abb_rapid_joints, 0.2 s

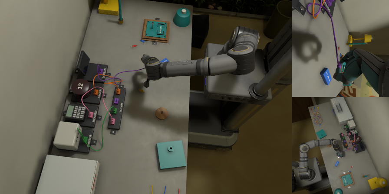R joints -78 57 -65 96 2 65 52, 444 86 85, -38 -41 -83, 73 -69 0, 5, tips 14 27 90, 16 50 92, 5 38 53. Torso joints 542. Base. Camera 439 741 1047, 1 -44 -90, -99 -11 4
MoveAbsJ [-77.7,56.5,-65.3,95.8,2.3,64.8,52.2], vmax, fine, tool0;
g_MoveTo 4.5;
Set_thumb [14.5,27.0,90.5];
Set_index [15.6,50.5,92.3];
Set_middle [5.3,37.7,52.7];
Set_torso [542.2];
Set_base [0.0,0.0,0.0];

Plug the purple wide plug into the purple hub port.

MoveAbsJ [-83.5,59.2,-64.0,98.6,9.2,76.6,65.1], vmax, fine, tool0;
g_MoveTo 0.0;
Set_thumb [16.5,42.2,82.2];
Set_index [18.0,35.5,83.5];
Set_middle [5.3,37.8,52.6];
Set_base [0.0,0.2,0.0];
